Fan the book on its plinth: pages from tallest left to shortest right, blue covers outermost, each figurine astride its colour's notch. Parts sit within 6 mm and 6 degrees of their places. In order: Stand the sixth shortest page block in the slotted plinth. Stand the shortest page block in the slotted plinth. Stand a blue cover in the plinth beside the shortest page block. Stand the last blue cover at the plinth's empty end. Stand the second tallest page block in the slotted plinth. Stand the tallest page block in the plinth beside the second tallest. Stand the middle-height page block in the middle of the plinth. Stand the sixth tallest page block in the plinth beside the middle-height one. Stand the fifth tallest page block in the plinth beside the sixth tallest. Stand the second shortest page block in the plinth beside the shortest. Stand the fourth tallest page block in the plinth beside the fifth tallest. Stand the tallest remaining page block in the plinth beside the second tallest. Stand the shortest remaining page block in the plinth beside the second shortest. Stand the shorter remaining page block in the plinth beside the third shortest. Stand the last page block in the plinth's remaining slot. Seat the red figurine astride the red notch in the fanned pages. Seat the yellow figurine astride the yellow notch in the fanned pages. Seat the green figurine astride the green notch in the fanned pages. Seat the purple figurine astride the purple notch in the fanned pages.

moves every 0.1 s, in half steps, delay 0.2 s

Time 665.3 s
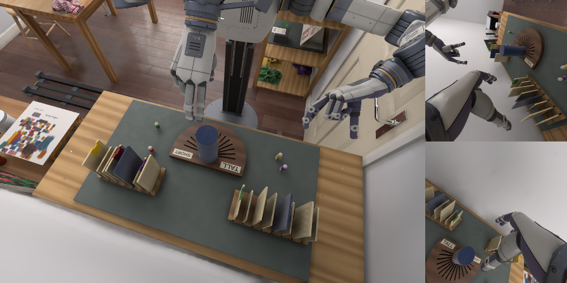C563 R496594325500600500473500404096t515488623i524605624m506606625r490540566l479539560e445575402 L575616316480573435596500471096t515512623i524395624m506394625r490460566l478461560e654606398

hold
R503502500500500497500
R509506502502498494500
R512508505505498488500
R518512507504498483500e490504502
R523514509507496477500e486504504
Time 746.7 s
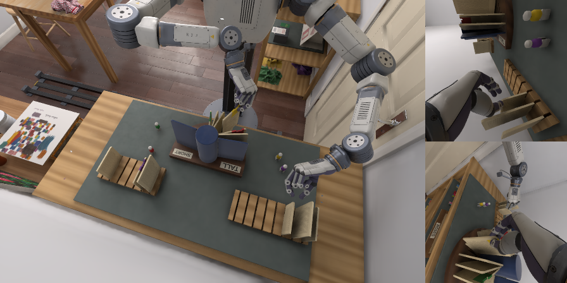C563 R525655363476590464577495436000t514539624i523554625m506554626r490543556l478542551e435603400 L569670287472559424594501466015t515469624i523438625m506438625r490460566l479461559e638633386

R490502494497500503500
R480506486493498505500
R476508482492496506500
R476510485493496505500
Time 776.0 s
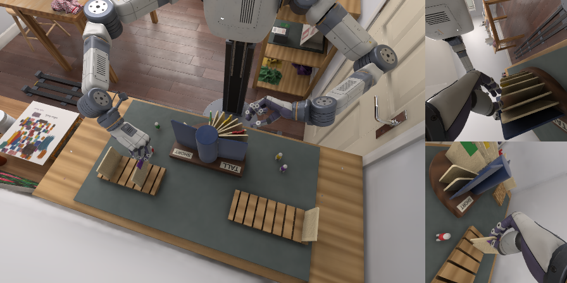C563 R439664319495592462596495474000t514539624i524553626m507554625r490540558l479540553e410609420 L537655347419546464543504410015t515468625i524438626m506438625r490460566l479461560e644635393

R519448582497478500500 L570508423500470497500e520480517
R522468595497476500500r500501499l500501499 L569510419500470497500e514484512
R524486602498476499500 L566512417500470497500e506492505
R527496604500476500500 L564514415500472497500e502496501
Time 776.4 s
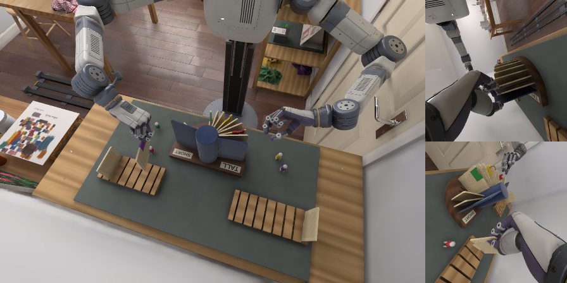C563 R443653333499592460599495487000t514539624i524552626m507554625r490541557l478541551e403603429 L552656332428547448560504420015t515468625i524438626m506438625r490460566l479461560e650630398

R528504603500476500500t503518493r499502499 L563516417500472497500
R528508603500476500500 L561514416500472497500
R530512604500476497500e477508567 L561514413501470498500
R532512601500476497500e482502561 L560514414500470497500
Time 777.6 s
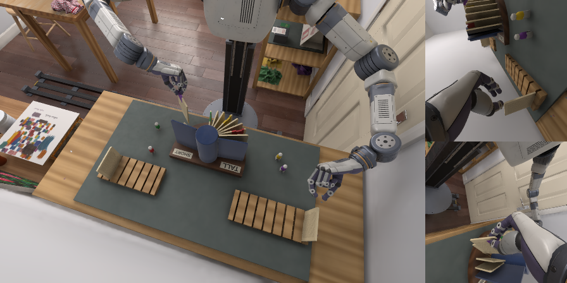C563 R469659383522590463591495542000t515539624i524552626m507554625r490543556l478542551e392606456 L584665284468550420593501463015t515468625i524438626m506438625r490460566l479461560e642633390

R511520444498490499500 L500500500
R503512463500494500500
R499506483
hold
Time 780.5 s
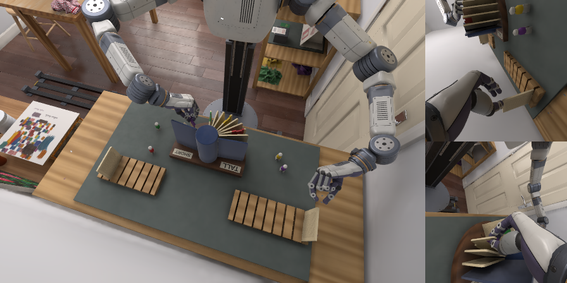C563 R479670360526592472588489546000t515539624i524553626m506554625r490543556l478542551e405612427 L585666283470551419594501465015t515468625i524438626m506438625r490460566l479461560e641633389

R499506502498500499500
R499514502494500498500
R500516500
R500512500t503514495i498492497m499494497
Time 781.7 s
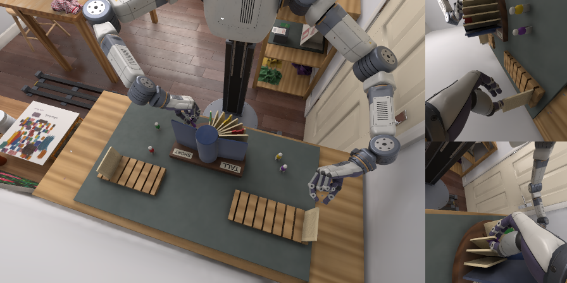C563 R479673360527591470588490546011t515533625i525559627m506559625r490543556l478541551e405614427 L585666282470551419594501465015t515468625i524438626m506438625r490460566l479461560e641633389

R497492503r500500504
R495480506r500500502l500500502
R491466511r500500502
R484456513500502500500t500499500i500501500m500501500e485472521
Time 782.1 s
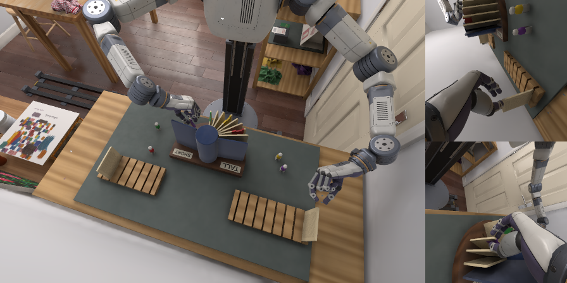C563 R479672360527592470588490546014t515532625i524561625m506561625r490541563l478540556e404613428 L585666282470551419594501465015t515468625i524438626m506438625r490460566l479461560e641633389

R464452506500512500500r500500501l501500502
R440454494502522501500r500499501
R416466479502528504500
R404478465502530504500r500499501e483484530
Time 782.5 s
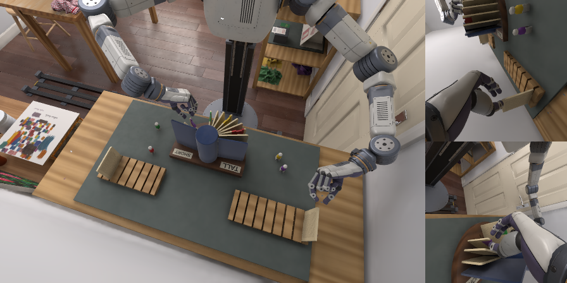C563 R475664362526591469590490543015t515532625i524561625m506562625r490541565l478539558e402609432 L585666282470551419594501465015t515468625i524438626m506438625r490460566l479461560e641633389

R397488455499532504500e488488524
R398492453499532504500e493492515
R398496453499530504500e496496507
R400496454502528504500e500496500
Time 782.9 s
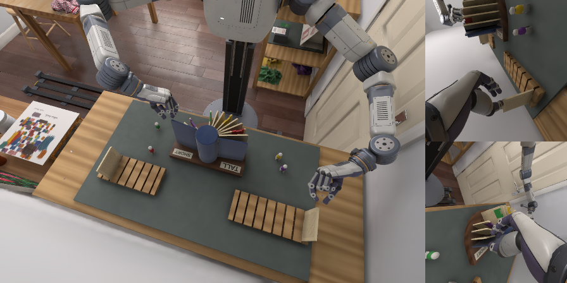C563 R456659356517592465597492524015t515532625i524562625m506562625r490540566l479539560e398606438 L585666282470551419594501465015t515468625i524438626m506438625r490460566l479461560e641633389

R400498451502530504500e503498497
R401500450499530504500e505500488
R401502450499530504500e508500481
R402504451500530506500
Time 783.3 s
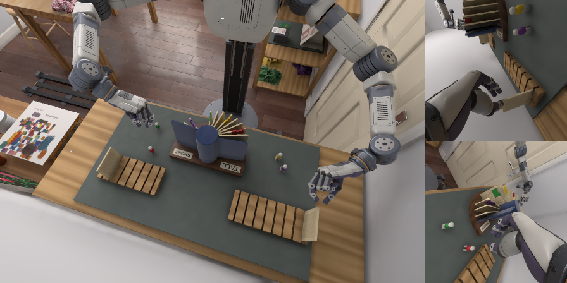C563 R436658346507593463600494503015t515532625i524562625m506562625r490540566l479539560e398605439 L585666282470551419594501465015t515468625i524438626m506438625r490460566l479461560e641633389

R414510456500530506500
R431514460499526504500
R451516469499520504500
R468516478500514503500
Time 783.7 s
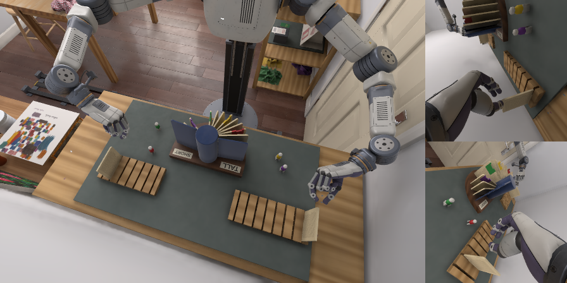C563 R416659336496593463598497483015t515532625i524562625m506562625r490540566l479539560e400606435 L585666282470551419594501465015t515468625i524438626m506438625r490460566l479461560e641633389

R486510488
hold
R500500500
hold
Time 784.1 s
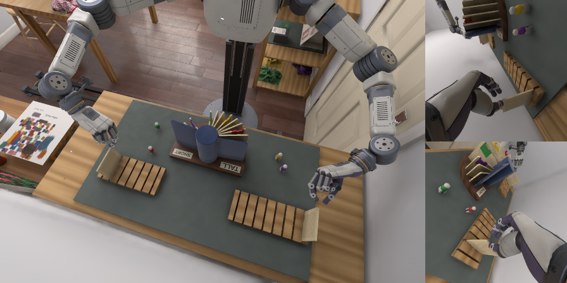C563 R408662331491593464596498472015t515532625i524562625m506562625r490540566l479539560e402608431 L585666282470551419594501465015t515468625i524438626m506438625r490460566l479461560e641633389

hold
hold
hold
hold
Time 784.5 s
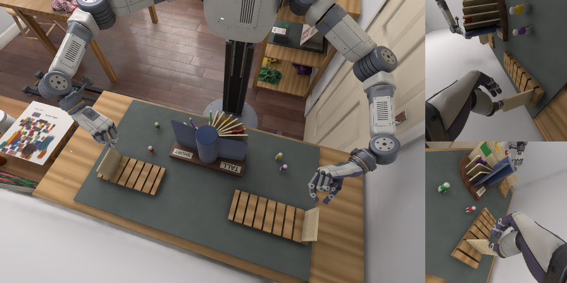C563 R408662331491593464596499472015t515532625i524562625m506562625r490540566l479539560e402608431 L585666282470551419594501465015t515468625i524438626m506438625r490460566l479461560e641633389

R495520493498502496500
R490540487497502495500
R490548484
R495536485500500497500
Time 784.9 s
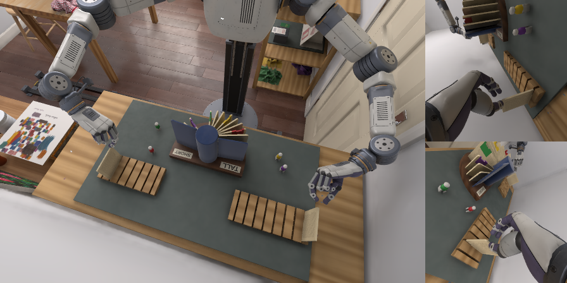C563 R408663331491593463596498472015t515532625i524562625m506562625r490540566l479539560e402608431 L585666282470551419594501465015t515468625i524438626m506438625r490460566l479461560e641633389

R498518493
hold
hold
Rt500506500i500496500m500495500
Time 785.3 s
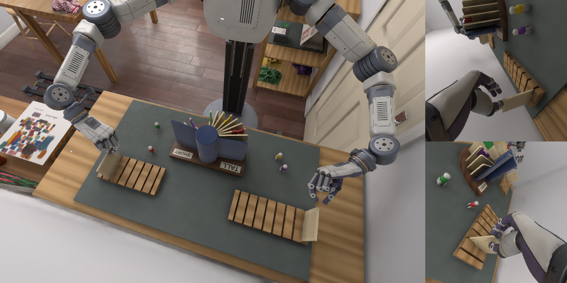C563 R407671328494593463596495472015t515532625i524562625m506562625r490540566l479539560e405614427 L585666282470551419594501465015t515468625i524438626m506438625r490460566l479461560e641633389

hold
Ri500495500m500495500
Rt500505500i500495500m500495500
Rt500505500i500495500m500495500
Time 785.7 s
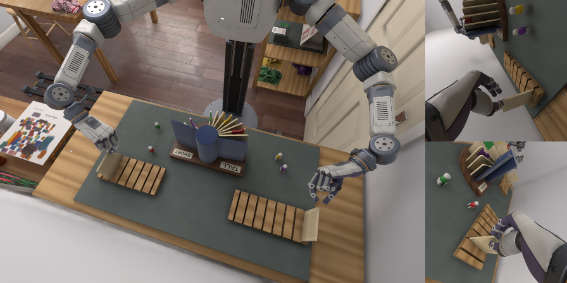C563 R407670328494593463596495472008t515535625i524559625m506559625r490540566l479539560e405613427 L585666282470551419594501465015t515468625i524438626m506438625r490460566l479461560e641633389

Rt500504500i500495500m500495500
Rt500505498i499498499m500498499
Rt501513495i498496498m499496497r500500498l500500498
Rt502519492i498494496m499493495r500500497
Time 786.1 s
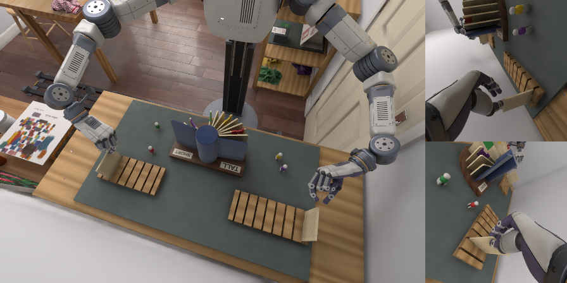C563 R407670328494593463596495472002t515538625i525555626m506555626r490540566l479539560e405613427 L585666282470551419594501465015t515468625i524438626m506438625r490460566l479461560e641633389

Rt502520492i498492496m499491495l501500497
R500496500t502518493i498491497r500500497e500490500
R500488500r500500497l501501498
R500476500l500500498
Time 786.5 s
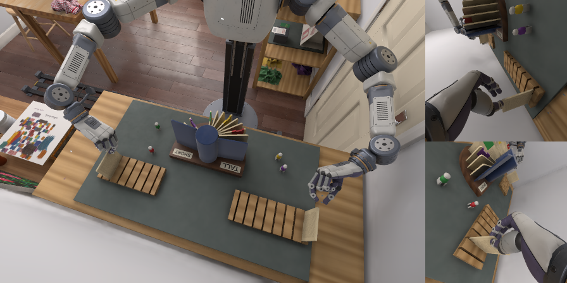C563 R407670328494593463596495472000t515540624i524555625m506555625r490540564l479539557e405613427 L585666282470551419594501465015t515468625i524438626m506438625r490460566l479461560e641633389

R500468500r500500497l500500498
R506454505500498500500
R514444514500494500500r500501497l500501498
R529436530497490500500
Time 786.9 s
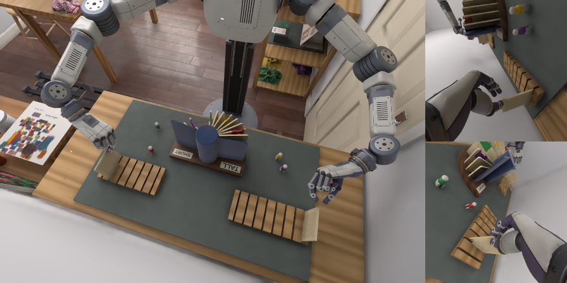C563 R407666328494593463596495472000t515540624i524555625m506555625r490540561l479540555e404611427 L585666282470551419594501465015t515468625i524438626m506438625r490460566l479461560e641633389

R544432548497486500500e470462551
R559440563498484499500r500501498l500501498e467466564
R570460575500482500500e469476568
R575480579498482499500e471488568
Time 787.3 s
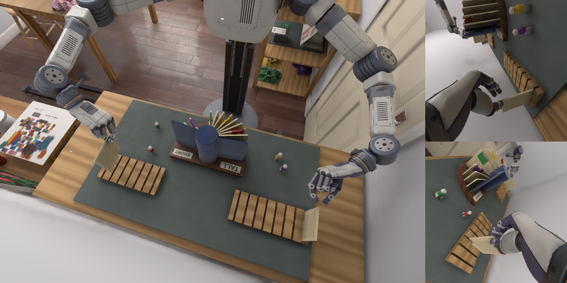C563 R412654334496592461597495478000t515540624i524555626m506555625r490541558l478541553e400605434 L585666282470551419594501465015t515468625i524438626m506438625r490460566l479461560e641633389

R578492582498480499500r500501499
R578500582498482499500
R579504580498482499500
R579508583498482499500
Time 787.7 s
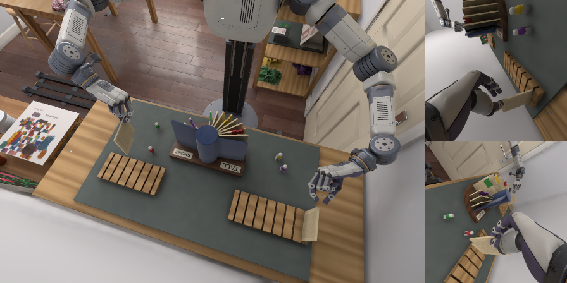C563 R427648349501592460599495490000t515540624i524555625m506555625r490542556l478541551e394601448 L585666282470551419594501465015t515468625i524438626m506438625r490460566l479461560e641633389

R579510580500482500500e490500546
R579512580500482500500e492496540
R580512579498482499500
R580514576498484499500
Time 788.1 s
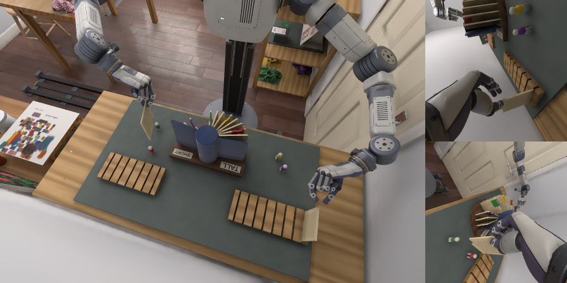C563 R443650366505591459600495502000t515540624i524555625m506555625r490542556l478541551e391602458 L585666282470551419594501465015t515468625i524438626m506438625r490460566l479461560e641633389

R583516576500482500500
R586516568498482499500
R591520556498480499500e502500486
R590524527498480499500e510498448
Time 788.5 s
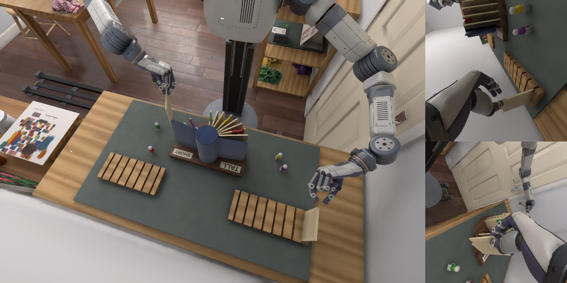C563 R459653381510591459599496514000t515540624i524555625m506555625r490542556l478541551e390603464 L585666282470551419594501465015t515468625i524438626m506438625r490460566l479461560e641633389

R585528483498480499500e520502409
R565530445498484499500e527506400
R541528424498488499500e528508408
R520520430500492500500
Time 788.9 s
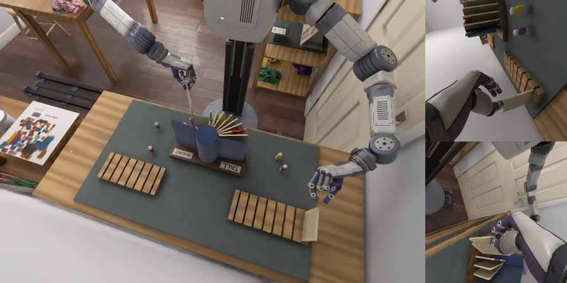C563 R477657387516590460596495527000t515540624i524555625m506555625r490542556l478541551e392603455 L585666283470550419594501465015t515468625i524438626m506438625r490460566l479461560e641632389

R510508448
R505508473
hold
R500500497
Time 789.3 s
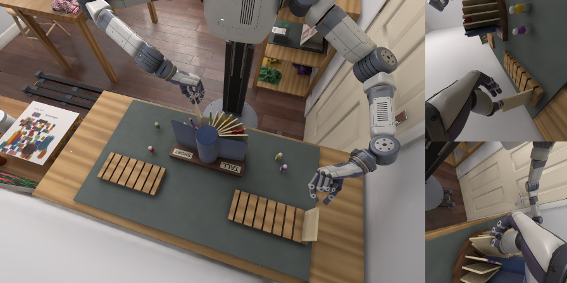C563 R483662374518590461594495534000t515540624i524555625m506555625r490542556l478541551e397605440 L585666282470551419594501465015t515468625i524438626m506438625r490460566l479461560e641633389

hold
hold
hold
R499504489496498499500t501517494i498491496r499501500
R501508474494498498500
